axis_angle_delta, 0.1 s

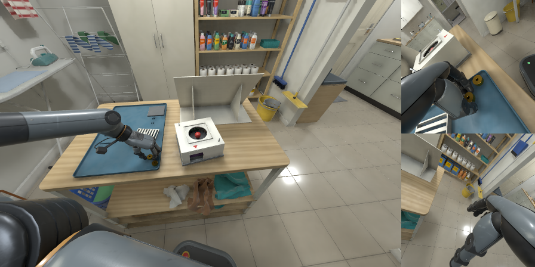R 380 -419 372, 1 0 -100, 100 0 1, 96, tips 17 -13 122, 29 106 123, 6 107 125, -18 107 121. L 404 323 21, 0 0 -100, -37 93 0, 20, tips 17 -26 124, 25 -62 125, 6 -63 124, -13 -40 67. Base. Head 15 45. Camera 129 20 511, 68 18 -71, 25 -97 0

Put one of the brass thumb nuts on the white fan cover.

right position: 0.0 0.0 0.0; thumb: 0.0 0.0 0.0; index: 0.0 0.0 0.0; middle: 0.0 0.0 0.0; ring: 0.0 0.0 0.0
left position: 0.0 0.0 0.0; gripper: 1.5; thumb: 0.0 -0.6 -0.1; index: 0.0 0.1 -0.1; middle: 0.0 0.3 -0.1; ring: 0.0 0.0 0.1
